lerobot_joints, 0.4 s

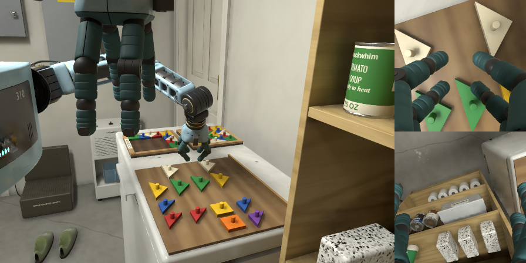R joints -17 137 46 90 136 -105 -57, 406 -267 398, 0 0 -100, 0 100 0, 112, tips 19 -66 131, 19 66 131, -19 66 131, -19 -66 131. L joints 106 46 -116 96 -97 94 50, 497 313 91, -2 43 -90, 100 2 -1, 23, tips 19 20 132, 19 -20 131, -19 -20 131, -19 20 131. Torso joints 681. Base. Camera 474 -575 473, 4 95 -32, 100 -3 2
{"right_j1.pos": -17.0, "right_j2.pos": 137.0, "right_j3.pos": 46.1, "right_j4.pos": 90.0, "right_j5.pos": 136.5, "right_j6.pos": -105.5, "right_j7.pos": -56.8, "right_grip.pos": 100, "right_thumb_x.pos": 18.6, "right_thumb_y.pos": -65.8, "right_thumb_z.pos": 131.2, "right_index_x.pos": 18.6, "right_index_y.pos": 65.7, "right_index_z.pos": 131.2, "right_middle_x.pos": -18.6, "right_middle_y.pos": 65.7, "right_middle_z.pos": 131.2, "right_ring_x.pos": -18.6, "right_ring_y.pos": -65.7, "right_ring_z.pos": 131.2, "left_j1.pos": 106.1, "left_j2.pos": 45.5, "left_j3.pos": -116.0, "left_j4.pos": 96.2, "left_j5.pos": -96.8, "left_j6.pos": 94.5, "left_j7.pos": 49.8, "left_grip.pos": 21, "left_thumb_x.pos": 18.6, "left_thumb_y.pos": 19.9, "left_thumb_z.pos": 131.6, "left_index_x.pos": 18.6, "left_index_y.pos": -19.6, "left_index_z.pos": 131.3, "left_middle_x.pos": -18.6, "left_middle_y.pos": -19.6, "left_middle_z.pos": 131.4, "left_ring_x.pos": -18.6, "left_ring_y.pos": 19.8, "left_ring_z.pos": 131.5, "t1.pos": 681.3, "forward.pos": 0.0, "left.pos": 0.0, "turn_left.pos": 0.0}

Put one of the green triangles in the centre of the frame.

{"right_j1.pos": -16.9, "right_j2.pos": 137.0, "right_j3.pos": 46.1, "right_j4.pos": 90.0, "right_j5.pos": 136.5, "right_j6.pos": -105.5, "right_j7.pos": -56.8, "right_grip.pos": 100, "right_thumb_x.pos": 18.6, "right_thumb_y.pos": -65.8, "right_thumb_z.pos": 131.2, "right_index_x.pos": 18.6, "right_index_y.pos": 65.7, "right_index_z.pos": 131.2, "right_middle_x.pos": -18.6, "right_middle_y.pos": 65.7, "right_middle_z.pos": 131.2, "right_ring_x.pos": -18.6, "right_ring_y.pos": -65.7, "right_ring_z.pos": 131.2, "left_j1.pos": 102.2, "left_j2.pos": 36.8, "left_j3.pos": -114.5, "left_j4.pos": 89.1, "left_j5.pos": -96.1, "left_j6.pos": 92.5, "left_j7.pos": 50.9, "left_grip.pos": 21, "left_thumb_x.pos": 18.6, "left_thumb_y.pos": 20.3, "left_thumb_z.pos": 131.5, "left_index_x.pos": 18.6, "left_index_y.pos": -19.5, "left_index_z.pos": 131.4, "left_middle_x.pos": -18.6, "left_middle_y.pos": -19.9, "left_middle_z.pos": 131.4, "left_ring_x.pos": -18.6, "left_ring_y.pos": 19.8, "left_ring_z.pos": 131.4, "t1.pos": 681.3, "forward.pos": -0.1, "left.pos": 0.2, "turn_left.pos": 0.0}
